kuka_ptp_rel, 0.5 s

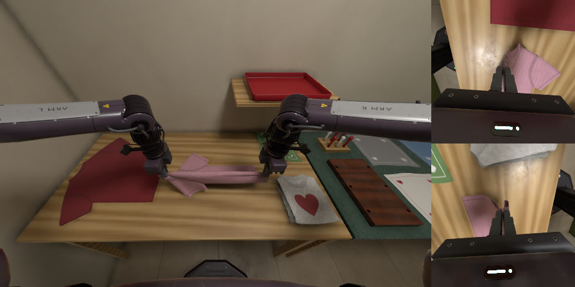R joints 115 44 -119 110 -74 13 64, 454 -199 159, -1 0 -100, -100 0 1, 4. L joints 115 45 -119 111 -74 13 64, 450 200 159, -1 -1 -100, 100 0 -1, 4. Torso joints 729. Base. Head 0 45. Camera 137 0 642, 70 0 -71, 0 -100 0

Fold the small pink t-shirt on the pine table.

R: PTP_REL {A1 15.91, A2 0.31, A3 -4.91, A4 7.60, A5 -1.48, A6 12.56, A7 4.13}
R: GRIP(5.5)
L: PTP_REL {A1 15.45, A2 0.74, A3 -4.15, A4 7.75, A5 -1.83, A6 12.03, A7 4.22}
L: GRIP(5.7)
